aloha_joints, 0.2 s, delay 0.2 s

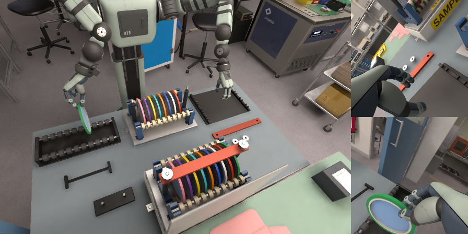R joints 146 17 25 121 68 -2 88, 481 -321 196, 42 -2 -91, -3 -100 0, 3, tips 13 32 105, 20 47 106, 5 47 105, -8 35 50. L joints 132 47 31 106 35 10 -38, 553 297 117, 0 -1 -100, -100 0 0, 41, tips 12 -13 104, 20 -66 105, 5 -66 105, -8 -34 55. Torso joints 766. Base. Camera 1041 -228 734, -55 32 -77, 41 91 9
[2.303, 0.822, 0.541, 1.846, 0.609, 0.169, -0.662, 0.51, 0.012, -0.013, 0.104, 0.020, -0.066, 0.105, 0.005, -0.066, 0.105, -0.008, -0.034, 0.055, 2.550, 0.297, 0.445, 2.118, 1.192, -0.043, 1.531, 0.04, 0.013, 0.032, 0.105, 0.020, 0.047, 0.106, 0.005, 0.047, 0.105, -0.008, 0.035, 0.050, 0.766, 0.000, 0.000, 0.000]

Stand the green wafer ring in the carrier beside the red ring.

[2.288, 0.811, 0.544, 1.825, 0.603, 0.160, -0.663, 0.52, 0.012, -0.013, 0.104, 0.020, -0.066, 0.105, 0.005, -0.066, 0.105, -0.008, -0.034, 0.055, 2.536, 0.293, 0.443, 2.097, 1.188, -0.044, 1.521, 0.00, 0.013, 0.038, 0.103, 0.020, 0.044, 0.105, 0.005, 0.044, 0.104, -0.008, 0.035, 0.050, 0.766, 0.013, 0.000, 0.000]
